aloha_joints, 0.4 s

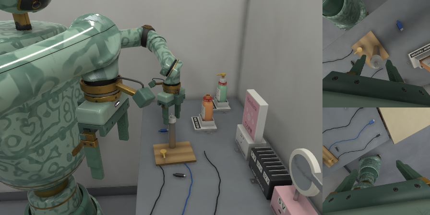R joints 118 52 -91 120 -112 119 -152, 401 -216 344, 0 0 -100, 0 -100 0, 110. L joints 96 59 -102 119 110 -94 60, 415 264 151, -1 0 -100, 48 88 0, 58. Torso joints 317. Base. Camera 599 -565 637, -23 86 -46, 97 25 -3
[1.669, 1.032, -1.787, 2.077, 1.923, -1.634, 1.051, 0.52, 2.062, 0.913, -1.590, 2.092, -1.961, 2.085, -2.654, 1.00, 0.317, 0.000, 0.000, 0.000]

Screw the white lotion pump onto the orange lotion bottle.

[1.666, 1.029, -1.787, 2.075, 1.921, -1.632, 1.052, 0.20, 2.062, 0.913, -1.590, 2.092, -1.961, 2.085, -2.654, 1.00, 0.317, 0.000, 0.000, 0.000]
